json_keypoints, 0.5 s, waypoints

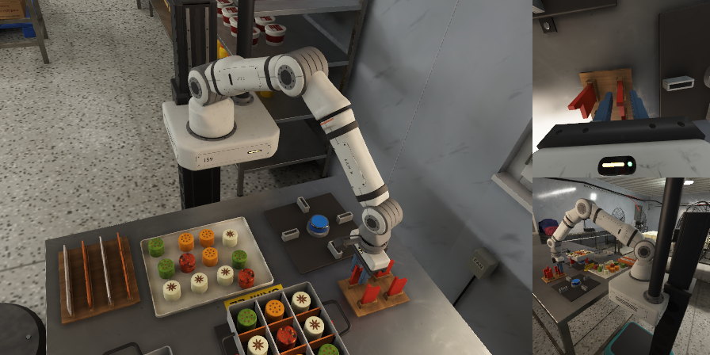R 674 226 60, 0 0 -100, -100 2 0, 30. Base. Camera 1141 -291 933, -67 32 -67, 36 93 8
{"arm": {"points": [673.4, 225.9, 179.8, 698.6, 225.9, 59.8, 648.5, 226.9, 59.7]}, "base": [0.0, 0.0, 0.000]}

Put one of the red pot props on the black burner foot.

{"arm": {"points": [673.4, 225.5, 179.7, 683.6, 225.9, 59.7, 663.5, 226.3, 59.7]}}
